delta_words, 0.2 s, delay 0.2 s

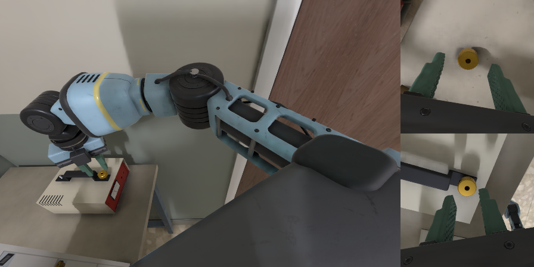R -308 414 270, 1 100 0, 86 -1 50, 30. L -658 526 -337, 0 100 0, -43 0 90, 56. Base. Camera 565, 0 70 71, 100 0 0

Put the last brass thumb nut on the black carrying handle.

R right 1 away 1 L down 17 tipaway 0 B500500500
